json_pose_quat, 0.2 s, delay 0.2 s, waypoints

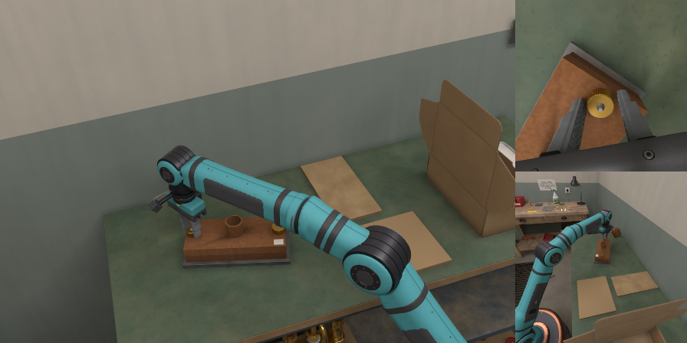R 904 365 84, 0 0 -100, 98 22 0, 39. Base. Camera -184 754 1138, 69 -39 -61, -55 -83 -8
{"arm": {"position": [0.904, 0.365, 0.084], "rotation": [0.002, -0.624, -0.781, 0.000], "gripper": 0.039}, "base": [0.000, 0.000, 0.000]}

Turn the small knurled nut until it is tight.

{"arm": {"position": [0.915, 0.369, 0.164], "rotation": [0.002, -0.622, -0.783, -0.001], "gripper": 0.079}}
